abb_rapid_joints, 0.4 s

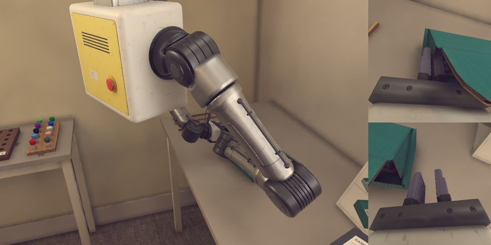R joints 15 43 -74 124 -30 -88 70, 362 -199 931, 80 -22 -55, -3 -94 33, 22. L joints 52 27 -117 99 -42 -74 119, 464 66 906, 94 -26 -24, -27 -96 0, 2. Torso joints 502. Base. Camera -432 -817 1565, 54 72 -44, 78 -62 -6
T_ROB_R: MoveAbsJ [15.3,43.1,-73.7,123.8,-30.3,-87.9,70.3], vmax, fine, tool0;
T_ROB_R: g_MoveTo 21.7;
T_ROB_L: MoveAbsJ [51.7,27.0,-116.8,98.8,-41.6,-73.9,118.8], vmax, fine, tool0;
T_ROB_L: g_MoveTo 2.3;
Set_torso [501.8];
Set_base [0.0,0.0,0.0];

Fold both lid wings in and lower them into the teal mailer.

T_ROB_R: MoveAbsJ [30.0,44.8,-70.8,121.7,4.8,-85.9,41.9], vmax, fine, tool0;
T_ROB_R: g_MoveTo 9.8;
T_ROB_L: MoveAbsJ [51.7,26.9,-116.8,98.8,-41.1,-73.6,118.7], vmax, fine, tool0;
T_ROB_L: g_MoveTo 0.0;
Set_base [-0.1,-0.2,0.0];
